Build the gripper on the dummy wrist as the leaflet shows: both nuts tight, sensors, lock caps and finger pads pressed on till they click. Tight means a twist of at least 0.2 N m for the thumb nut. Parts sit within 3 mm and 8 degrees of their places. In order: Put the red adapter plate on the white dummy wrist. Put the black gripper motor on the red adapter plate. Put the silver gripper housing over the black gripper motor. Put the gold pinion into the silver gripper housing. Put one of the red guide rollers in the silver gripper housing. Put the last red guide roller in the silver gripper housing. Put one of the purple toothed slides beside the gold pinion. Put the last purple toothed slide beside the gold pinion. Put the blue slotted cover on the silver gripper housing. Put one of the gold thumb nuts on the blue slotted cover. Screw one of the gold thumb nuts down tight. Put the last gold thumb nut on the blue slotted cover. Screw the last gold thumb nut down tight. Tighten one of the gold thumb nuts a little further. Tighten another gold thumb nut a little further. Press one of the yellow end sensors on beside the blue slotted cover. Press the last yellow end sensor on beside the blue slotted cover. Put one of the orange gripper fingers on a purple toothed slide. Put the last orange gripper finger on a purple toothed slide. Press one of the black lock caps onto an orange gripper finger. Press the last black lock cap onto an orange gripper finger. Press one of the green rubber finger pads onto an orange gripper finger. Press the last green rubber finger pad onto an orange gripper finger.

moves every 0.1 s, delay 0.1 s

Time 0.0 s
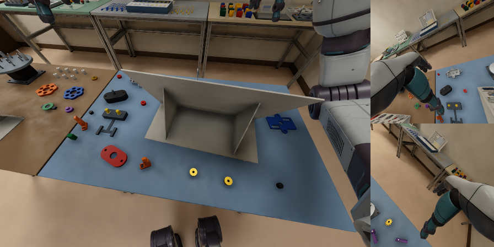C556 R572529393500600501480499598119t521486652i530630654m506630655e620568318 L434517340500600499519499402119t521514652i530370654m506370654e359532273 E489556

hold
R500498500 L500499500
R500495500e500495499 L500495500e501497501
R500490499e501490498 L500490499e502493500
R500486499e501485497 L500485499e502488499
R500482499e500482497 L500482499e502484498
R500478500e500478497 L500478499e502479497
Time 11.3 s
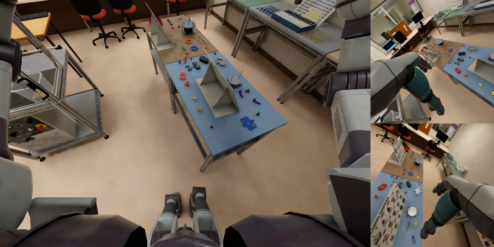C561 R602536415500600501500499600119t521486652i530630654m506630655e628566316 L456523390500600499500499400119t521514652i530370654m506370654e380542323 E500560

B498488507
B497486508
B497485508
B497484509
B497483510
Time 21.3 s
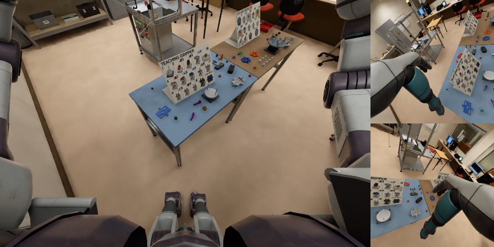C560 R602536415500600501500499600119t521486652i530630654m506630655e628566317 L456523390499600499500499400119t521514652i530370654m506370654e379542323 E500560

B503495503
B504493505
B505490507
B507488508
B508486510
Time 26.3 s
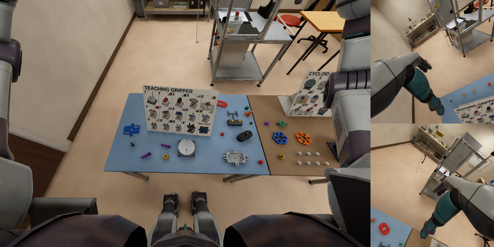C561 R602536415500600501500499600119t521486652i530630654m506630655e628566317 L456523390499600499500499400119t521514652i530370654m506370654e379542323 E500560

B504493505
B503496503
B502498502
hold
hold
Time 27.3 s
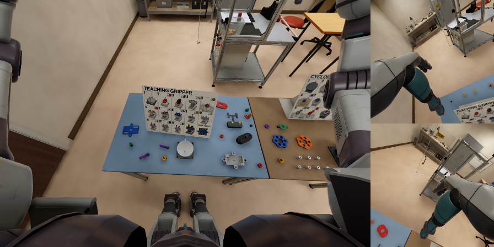C560 R602536415500600501500499600119t521486652i530630654m506630655e628566317 L456523390500600499500499400119t521514652i530370654m506370654e379542323 E500560

hold
hold
hold
Ri499500500m500497500
Ri497500500m500476497
Ri494500499m501442479
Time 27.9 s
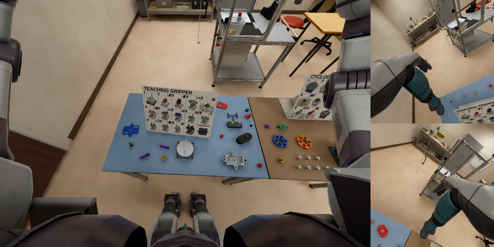C560 R602536415500600501500499600115t521486652i528629654m506614653e628566316 L456523390500600499500499400119t521514652i530370654m506370654e379542323 E500560

Ri493500499m502432450
Rm502453445
Rm502482462
hold
Rm500500495
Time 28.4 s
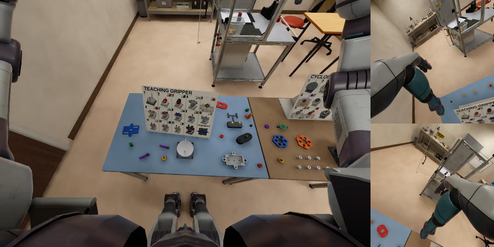C560 R602536415500600501500499600085t521486652i522629653m508554594e628566316 L456523390500600499500499400119t521514652i530370654m506370654e379542323 E500560

Rm500500498
hold
R497496496500498500500t500503501i499490502e505495497
R491488489500494500500t500507501i500486502e514485493
R483485477500489500500t500510501i500485501e525480485
R473491465500486500500t500510500i500488500e532481476
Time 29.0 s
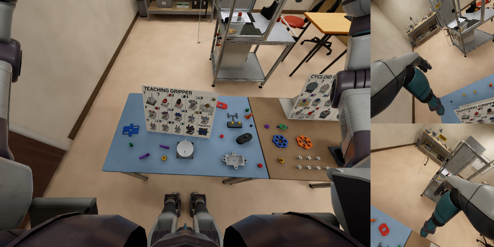C561 R598532410500600501492499600071t522493653i522615655m508554593e633561313 L456523390500600499500499400119t521514652i530370654m506370654e379542323 E500560

R467499457500484501500t500510500i500489500e533486471
R464501454500483502500t500510500i500489496e524494476
R465504453499482502500t500511500i501489490e516503482
R467505452499482501500t500510499i501494492e518499480
R472503450499483501500t500510494i501497492e519497478
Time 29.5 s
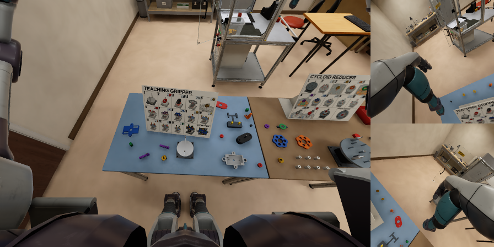C561 R579533385501600502460498592044t522511653i523598646m508554593e646558301 L456524390500600499500499400119t521514652i530370654m506370654e379542323 E500560

R477500446499483502500t502511486i501498495e517500479
R483501443498483502500t502511497i501493498m500500499
R489500442498482501500t500497503i500500498m500500501
R492499442498482501500t500499498m500500501
R492500442498483501500t499504494i500498499m500500499
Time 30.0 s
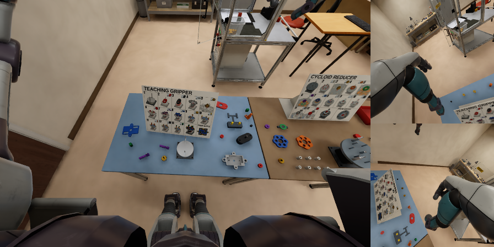C560 R572533356500600502435498576036t524518646i523595641m508554593e654558290 L456523390500600499500499400119t521514652i530370654m506370654e379542323 E500560

R492501441498483501500t500515493i501489499m500499496
R493500441498483501500t500500495i500501500m500500499
R493500442498482501500t500499500i500500499
R493502442498482501500t500492499i499507500m500501502
R493513452498483501500t500497499
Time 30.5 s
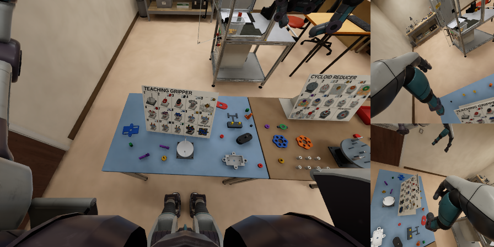C560 R568534326499600502415498553032t523521641i524593640m508554592e662559277 L456523390500600499500499400119t521514652i530370654m506370654e379542323 E500560

R495530470498483500500t500498498m500500501e505520477
R497544494498482500500
R499550515498482501500
R500551529498483501500
R501550533499483500500
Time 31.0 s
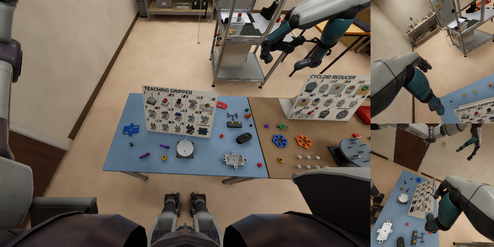C560 R567555328498600500404498528034t523520639i523595640m508554593e660573271 L456524390500600499500499400119t521514652i530370654m506370654e379542323 E500560

R501548532500483499500
R500549530501483499500
R500549530501483500500
R501548530500483500500
R502549532500484500500
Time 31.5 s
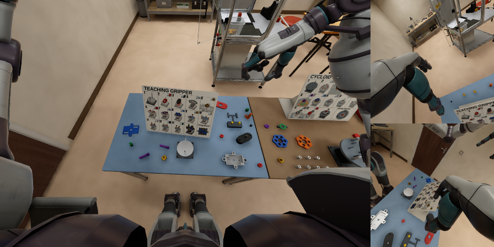C560 R568582346498600499400498494034t523520639i523595640m508554593e651588277 L456523390499600499500499400119t521514652i530370654m506370654e379542323 E500560

R501549532501484499500e485513515
R500549531501483499500e489505516
R501547531501483499500e488503518
R501547531501483500500e489499519
R501548531501484500500e485501520
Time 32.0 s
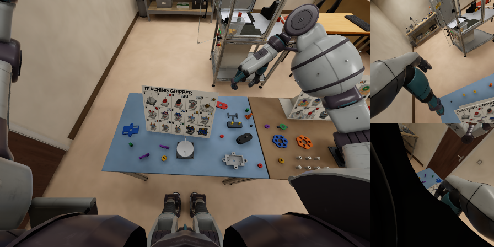C560 R568605360498600499405498468034t523520639i523595640m508554593e644592285 L456523390499600499500499400119t521514652i530370654m506370654e379542323 E500560

R501549531501484500500e484499523
R501548532501483500500e483497525
R501549531501483499500e480498527
R501548531501483499500e479496529
R501548531501484499500e475497529
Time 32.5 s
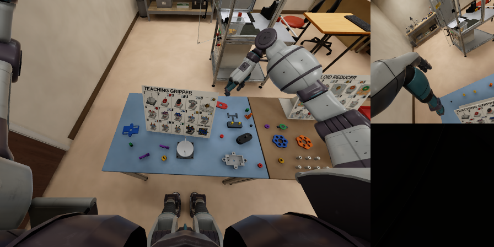C560 R569633377498600498421497438034t523520639i523595640m508554593e634591298 L456523390499600499500499400119t521514652i530370654m506370654e379542323 E500560

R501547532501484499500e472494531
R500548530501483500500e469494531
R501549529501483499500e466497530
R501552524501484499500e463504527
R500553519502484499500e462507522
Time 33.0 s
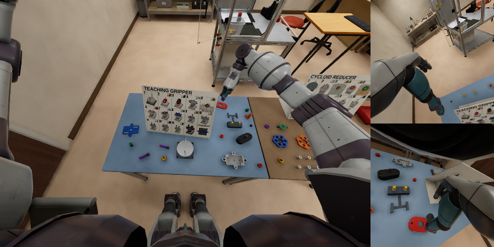C561 R569659391498600497442496418034t523520639i523595640m508554593e617590313 L456523390499600499500499400119t521514652i530370654m506370654e379542323 E500560

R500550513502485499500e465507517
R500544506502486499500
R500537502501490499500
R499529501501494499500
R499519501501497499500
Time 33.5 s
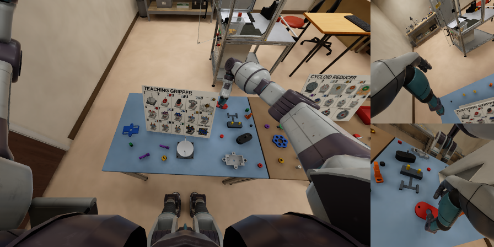C560 R570677394498600497458497409034t523520639i523595640m508554593e602594320 L456523390499600499500499400119t521514652i530370654m506370654e379542323 E500560

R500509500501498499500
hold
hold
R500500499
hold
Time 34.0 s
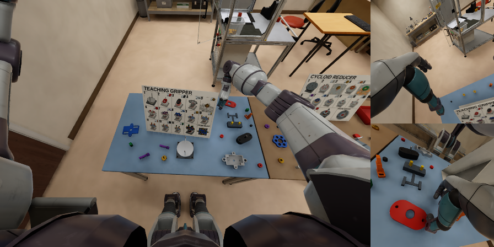C560 R570680395499600498460498408034t523520639i523595640m508554593e601595320 L456523390500600499500499400119t521514652i530370654m506370654e379542323 E500560

hold
R502488501
R508476502
R521469506
R533474508
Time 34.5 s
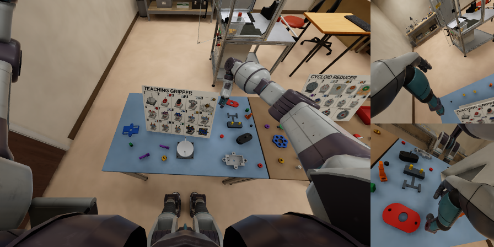C560 R575670396499600499460499408034t523520639i523595640m508554593e605592320 L456523390500600499500499400119t521514652i530370654m506370654e379542323 E500560

R541486509
R540501509
R528516506
R513526503
R503528501500500499500
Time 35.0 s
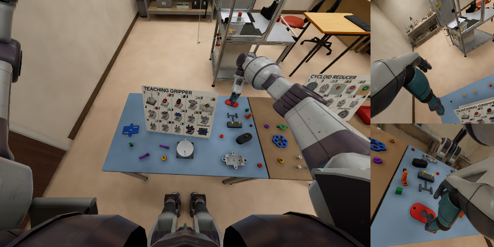C561 R589675399499600498460497409034t523520639i523595640m508554593e603589322 L456524390499600499500499400119t521514652i530370654m506370654e379542323 E500560

R500522500
R499512501
hold
R500501500
hold
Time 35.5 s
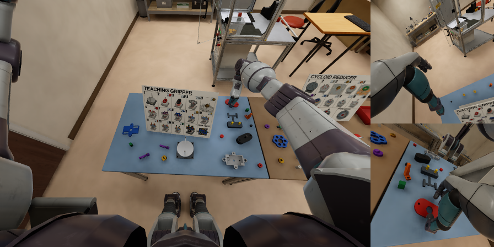C560 R589680399499600498459498409034t523520639i523595640m508554593e599590324 L456523390500600499500499400119t521514652i530370654m506370654e379542323 E500560

hold
hold
R505502502500501500500
R509504504
R508506503500501500500
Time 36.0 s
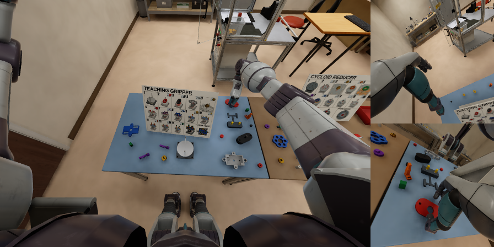C560 R591681400499600498459498409034t523520639i523595641m508554593e597590325 L456523390500600499500499400119t521514652i530370654m506370654e379542323 E500560

R503507502500501500500
hold
R499502501
hold
hold
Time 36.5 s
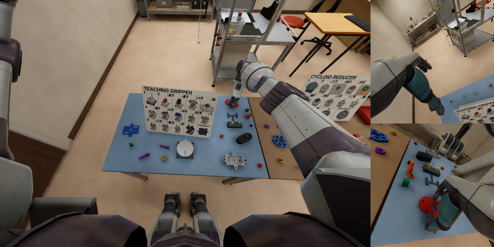C560 R592683400499600498458498409034t523520639i523595640m508554593e594590326 L456523390500600499500499400119t521514652i530370654m506370654e379542323 E500560

hold
Li499500500m500508500
Li496500500m500532494
Li493500499m501562471
Li493500499m502563446
Lm502539452
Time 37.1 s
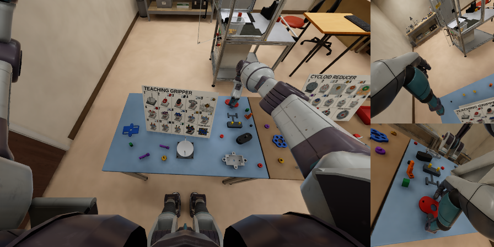C560 R592683400499600498458498409034t523520639i523595641m508554593e594590326 L456523390500600499500499400092t521514652i523371653m507432625e379542323 E500560

hold
Lm501503491
Lm501501493
hold
Lm500500497
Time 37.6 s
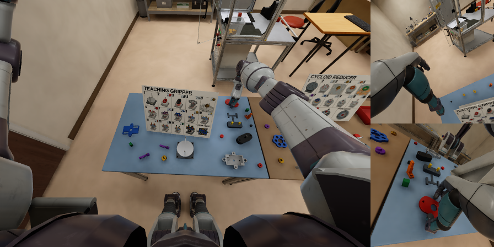C560 R592683400499600498458498409034t523520639i523595640m508554593e594590326 L456523390500600499500499400085t521514652i522371653m509446593e379542323 E500560

hold
R499501501501500500500
R499502501t500499500
hold
Rt500499501
hold
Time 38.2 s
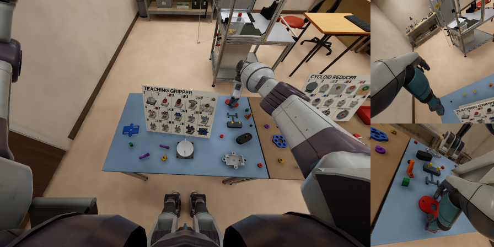C560 R592683401499600499458499409033t523521639i523595640m508554593e595590326 L456523390500600499500499400085t521514652i522371653m508446593e379542323 E500560

R500502500
Rt500498501
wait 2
R499504500t501500498i501499498
R499506500t501504495i501496495
R500506499t501505495i501496495
R500505499i501496497
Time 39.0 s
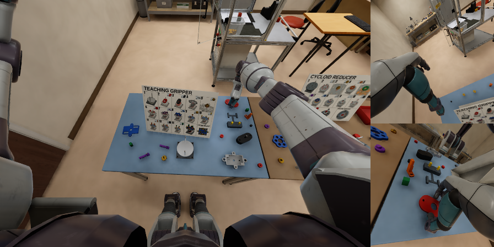C560 R592684401499600499458499409029t524524635i524593636m508554593e594590326 L456524390500600499500499400085t521514652i522371653m508446593e379542323 E500560

Rt500499502i500499501
Rt499500503i500496501m500500497
Rm500499496
Rt500503500i501496499
Rm500500496
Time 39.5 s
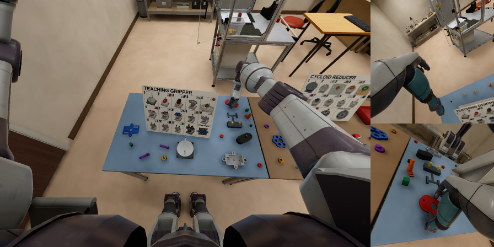C560 R592684401499600499458499409029t524524636i524592637m508554589e593590327 L456523390500600499500499400085t521514652i522371653m508446593e379542323 E500560

hold
R500502500
R500500500m500501497
R500497500
R501495500
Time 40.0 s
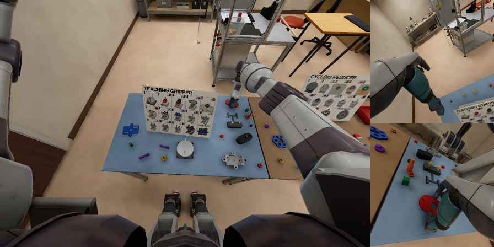C560 R592683401499600499458499409028t524524635i525592636m508555584e594590326 L456523390500600499500499400085t521514652i522371653m508446593e379542323 E500560

R501493500
R500493499t500502499i500498499
R499494499t500503499i500497499m500500499
Rm500500498
Rt500504499i500496499m500500497
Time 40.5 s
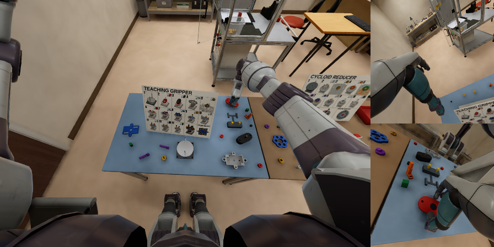C560 R592681401499600499458499409028t524524635i525591636m509555583e597590325 L456523390500600499500499400085t521514652i522371653m508446593e379542323 E500560

Rm500500497
Rm500501497
hold
hold
Rm500500499
R500498500 Lt500499500i500508502
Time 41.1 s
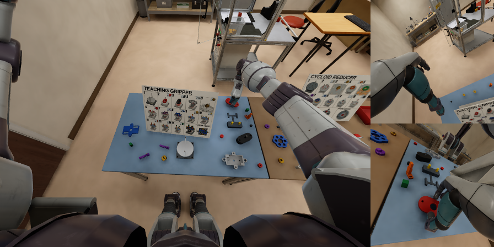C560 R592681400499600499458499409029t524525635i524591636m509556579e597590325 L456523390500600499500499400085t521514652i522371653m508446593e379542323 E500560

R500487500 Lt500495501i500512502e498497499
R500472499 L500501500t500492501i500513501e495494497
R496459492500503500500 Lt500490501i500511500e496495497
R492454482499508500500e548493476 Lt500490500i500510500
R486459468498511500500e554493469 Lt500490500i500510500
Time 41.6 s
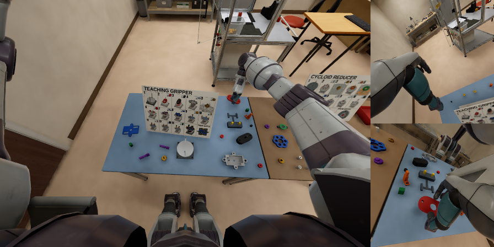C560 R589664396501600499452500412028t524524635i524591636m509556579e612588318 L456523390500600499500499400062t522501653i522391654m508446593e378540322 E500560

R482467458498512500500e552498464 Lt500490500i500511500
R478474452498513501500e546504461 Lt500489500i500511500
R477477451498514501500e540504461 Lt500489500i500511500
R476478450497514501500e535503463 Lt499489500i500511500
R476478450497513501500e532501464 Lt500489500i501511500
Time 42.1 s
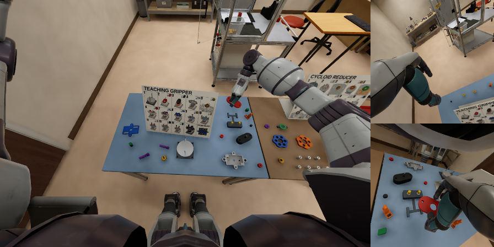C560 R579652374502600498435500424028t524525635i524591636m509556579e635588299 L456524390500600499500499400040t521486653i522406654m508446593e378540322 E500560

R476479450497513501500e530499465 Lt500489500i501511500
R477478451497513501500e528496466 Lt500490500i500506500
R477478451497514502500e526494467 Lt500490500i500504500
R476478450498514502500e524493467 Lt500490500i500503500
R476479450498513501500e521497467 Lt500499500i500503500
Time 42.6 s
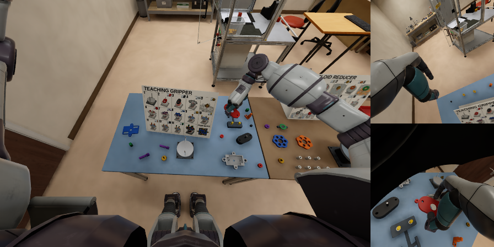C560 R566639346502600495418498443028t524525635i524591636m509556579e650585282 L456524390500600499500499400017t521469653i523417655m508446593e378540322 E500560

R476479451498513501500 Lt501489498i502515497m500500497
R472482452497513501500 Lt500499500i500501500m500500499
R467485455497513501500 Lt500499500i500499500m500500501
R460493461497513501500 Lt501491498i501506498m500500499
R453501468498514502500 Lt500499501i500497501m500500501
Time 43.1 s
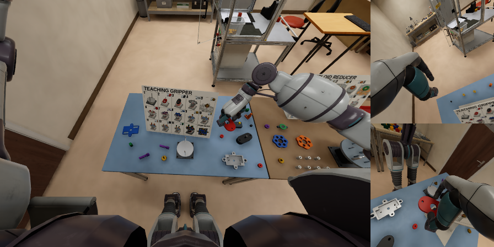C560 R552632325501600491408498461028t524525635i524591636m509556579e656583270 L456523390500600499500499400010t522465653i524423654m509446592e378540322 E500560

R447508475498514502500 Li499496501
R445513481498513501500t501505498
R445515484498513501500
R445516484499513502500
R446516485499514502500e477528508
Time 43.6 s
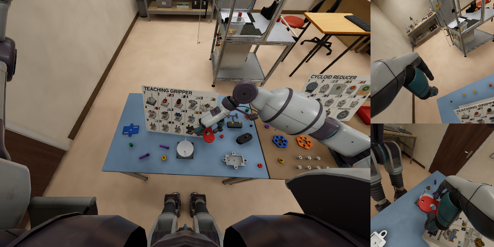C561 R522639313497599488401496486028t525525635i524592636m509556579e648596273 L456523390500600499500499400012t522465654i523419655m509446593e378540322 E500560

R447517485499513501500
R454519487500512501500
R463523489500510502500
R477524494500507502500
R489523497500504501500
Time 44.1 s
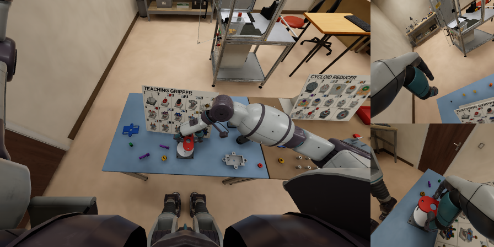C560 R504649308495599486400495502028t525525635i524592636m509556579e637609275 L456524390500600499500499400013t522465654i523419655m509446593e378540322 E500560

R497515500
R499507500
hold
hold
hold
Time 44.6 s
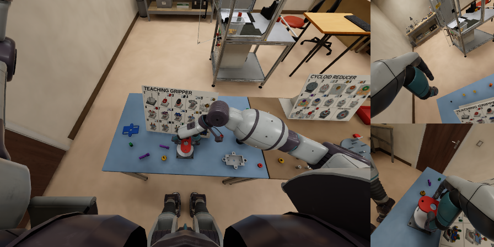C560 R503653308494599487400494504028t525525635i524592636m509556579e636611273 L456524390500600499500499400013t522465654i523419655m509446593e378540322 E500560

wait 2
R499500500
R497501501500500499500
R496503501499499498500
R495503501498498498500
R496503501
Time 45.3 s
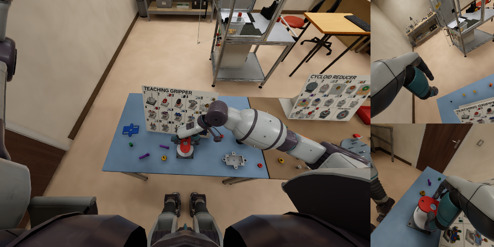C560 R502654308496599485400496503028t525525635i524592636m509556579e634612276 L456523390500600499500499400013t522465654i523419655m509446593e378540322 E500560

R497503500
R500503500
R501499500
hold
R500499500t500506497i501494498
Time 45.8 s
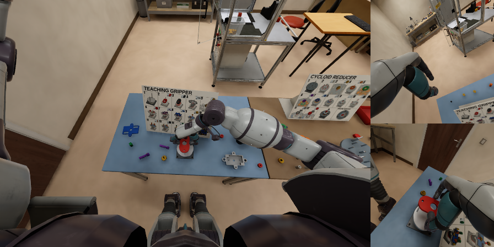C560 R501654309496599485400497502028t525525634i524592636m509556579e633612276 L456524390500600499500499400013t522465654i523419655m509446593e378540322 E500560

hold
hold
hold
R499499500
R499497500
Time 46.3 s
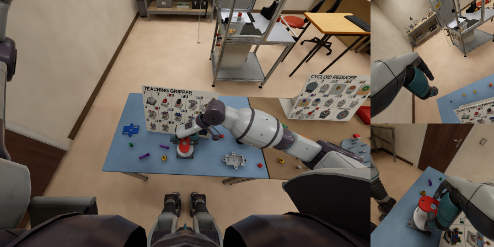C560 R501654308496599485400497502028t525525633i524592636m509556579e633612276 L456523390500600499500499400013t522465654i523419655m509446593e378540322 E500560

R499497500
hold
R500499500
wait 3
R501501500500500501500
R503502499500501502500
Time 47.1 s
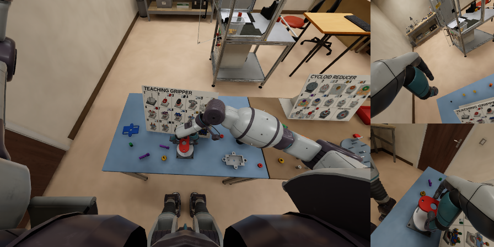C560 R501653308496599485400496502028t525525633i524592636m509556579e633612276 L456524390500600499500499400013t522465654i523419655m509446593e378540322 E500560

R505503499500501503500
R504503499
R501502500
R500502500t499505499
R499502500
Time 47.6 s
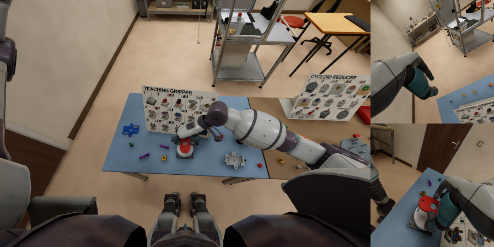C560 R502654308493599485400493503028t525525633i524592636m509556579e635612274 L456523390500600499500499400013t522465654i523419655m509446593e378540322 E500560

R500504500
R500504500
R500505500
R500505500
R500506500
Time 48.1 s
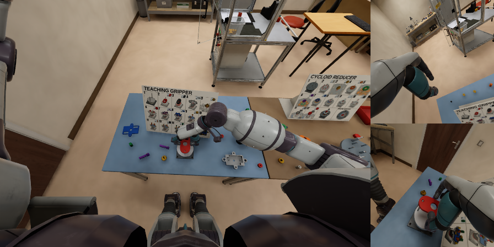C560 R502657308493599485400494503028t524525634i524592636m509556579e635613273 L456523390500600499500499400013t522465654i523419655m509446593e378540322 E500560

R500505500
R500505499
R500505499
R500506500
R500505500
